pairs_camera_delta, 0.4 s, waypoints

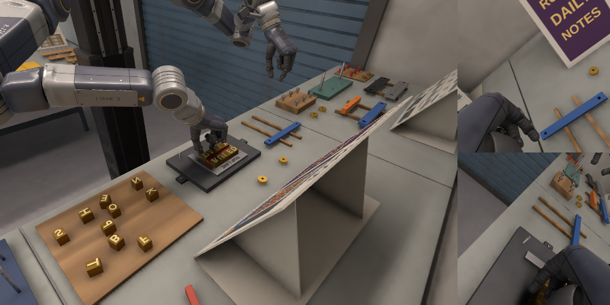R -61 -12 714, -4 81 59, 66 -42 62, 12, tips 15 28 124, 15 66 125, 6 44 74, -10 40 66, -22 39 59. L 149 -242 824, -7 79 61, -74 -45 50, 10, tips 15 -29 124, 15 -65 125, 6 -43 74, -10 -40 66, -21 -39 60. Base. Camera 1305, 5 -81 -59

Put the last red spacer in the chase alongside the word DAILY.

R: position x=+2 y=-33 z=-24 grip=-1 thumb thumb_x=+0 thumb_y=+0 thumb_z=+0 index index_x=+1 index_y=-1 index_z=+0 middle middle_x=+0 middle_y=+0 middle_z=+0 little little_x=+0 little_y=+0 little_z=+0 | L: position x=+0 y=+0 z=+0 thumb thumb_x=+0 thumb_y=+1 thumb_z=+0 index index_x=+0 index_y=+0 index_z=+0 middle middle_x=+0 middle_y=+0 middle_z=+0 ring ring_x=+0 ring_y=+0 ring_z=-1 little little_x=+0 little_y=+0 little_z=+0 | base forward=+0 left=+0 turn_left=+0.0
